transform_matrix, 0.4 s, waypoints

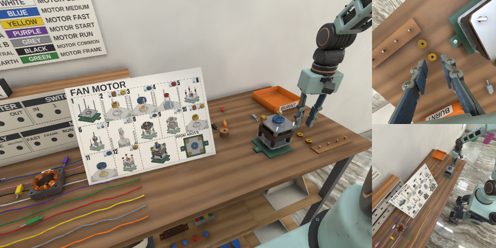R 408 -314 74, 0 0 -100, 34 94 0, 30. Base. Camera 16 244 489, 77 -24 -59, -33 -94 -6
matrix: -0.941 0.339 0.001 0.408 0.339 0.941 -0.002 -0.314 -0.002 -0.001 -1.000 0.074; gripper: 0.030
base: 0.000 0.000 0.000

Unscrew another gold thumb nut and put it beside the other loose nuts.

matrix: -0.263 0.965 -0.002 0.417 0.965 0.263 0.001 -0.270 0.001 -0.002 -1.000 0.153
